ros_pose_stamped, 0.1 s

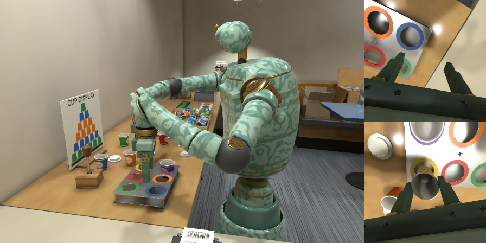R 508 111 116, 0 1 -100, -5 100 1, 48. L 471 337 133, 0 -1 -100, 5 100 -1, 78. Base. Camera 401 1097 518, -5 -96 -28, -100 5 -1
right_pose: {position: {x: 0.5075, y: 0.1107, z: 0.1163}, orientation: {x: -0.024, y: 1.000, z: 0.004, w: 0.002}}
right_gripper: {position: 0.0480}
left_pose: {position: {x: 0.4715, y: 0.3367, z: 0.1334}, orientation: {x: 0.026, y: 1.000, z: -0.003, w: 0.002}}
left_gripper: {position: 0.0780}
base: {forward: 0.0000, left: 0.0000, turn_left: 0.000}

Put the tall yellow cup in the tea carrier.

right_pose: {position: {x: 0.5084, y: 0.1088, z: 0.1037}, orientation: {x: -0.024, y: 1.000, z: 0.001, w: -0.002}}
right_gripper: {position: 0.0457}
base: {forward: 0.0002, left: 0.0001, turn_left: 0.000}
